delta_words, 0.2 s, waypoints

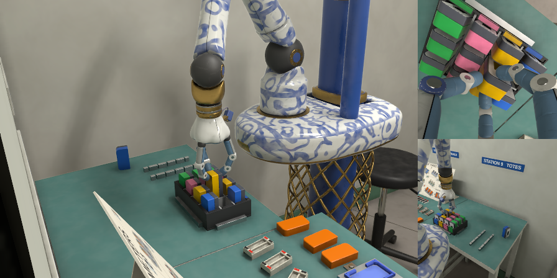R -13 449 878, 0 100 3, 48 3 -87, 23, tips 0 -15 144, 21 9 146, -19 8 146. Base. Camera 553, -2 38 92, 100 4 0

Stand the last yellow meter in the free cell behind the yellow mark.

R down 8 tipaway 0 close 15t500501499i489497496m512498496 B500500500
